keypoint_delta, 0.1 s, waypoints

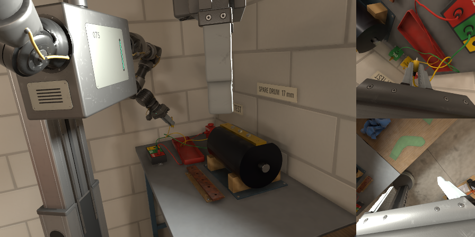R 46 43 267, 0 100 0, -21 0 -98, 110. L -72 376 1289, 60 78 17, -64 34 69, 14. Base. Camera 577, -2 26 96, 100 9 0

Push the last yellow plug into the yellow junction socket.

R500500500 L491507504514488502496499519 B500500500
